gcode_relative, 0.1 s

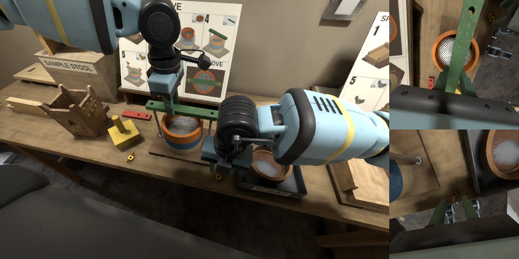R 400 0 841, 0 0 -100, 0 -100 0, 38. L 495 170 956, 0 0 -100, -100 -6 0, 27. Base. Camera 204 21 1252, 60 17 -78, 28 -96 0

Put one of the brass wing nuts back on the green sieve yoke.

T2 G91 G1 X0.0 Y0.0 Z0.0 A0.0 B0.0 C0.0 S0.0
